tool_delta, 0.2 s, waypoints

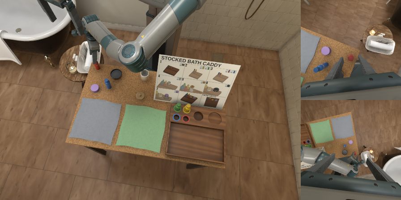R -319 557 549, 0 100 0, -87 0 49, 128. L -332 939 669, -22 97 -8, -36 0 93, 60. Base. Camera 1858, 1 92 38, 100 -2 0

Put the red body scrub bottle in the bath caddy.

R500500500500500500500 L494497525 B501501500
